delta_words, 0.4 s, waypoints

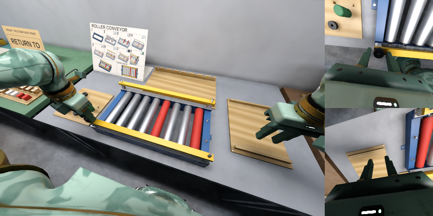R 320 310 133, 1 100 1, -95 1 30, 33. L -291 349 234, 0 100 1, 91 0 -41, 43. Base. Head 17 52. Camera 467, 0 78 62, 100 0 0

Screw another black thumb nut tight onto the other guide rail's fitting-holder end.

R right 0 ccw 1 L left 1 up 13 away 1 ccw 4 B500500499 E499500
